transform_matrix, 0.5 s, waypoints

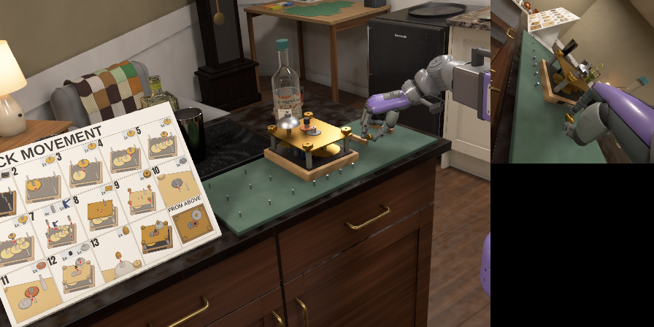R 678 135 53, 23 27 -94, 26 91 32, 0, tips 14 35 122, 16 63 122, 7 33 79, -8 30 71, -17 31 63. Base. Camera -411 626 599, 88 -13 -45, -21 -97 -12
matrix: -0.937 0.262 0.232 0.678 0.321 0.909 0.267 0.135 -0.141 0.325 -0.935 0.053; gripper: 0.000; thumb: 0.014 0.035 0.122; index: 0.016 0.063 0.122; middle: 0.007 0.033 0.079; ring: -0.008 0.030 0.071; little: -0.017 0.031 0.063
base: 0.000 0.000 0.000

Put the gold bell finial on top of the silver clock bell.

matrix: -0.860 0.511 0.000 0.680 0.470 0.790 0.393 0.134 0.201 0.338 -0.919 0.060; gripper: 0.001; thumb: 0.015 0.040 0.120; index: 0.016 0.058 0.121; ring: -0.008 0.030 0.070; little: -0.017 0.031 0.064
base: 0.000 -0.001 0.000
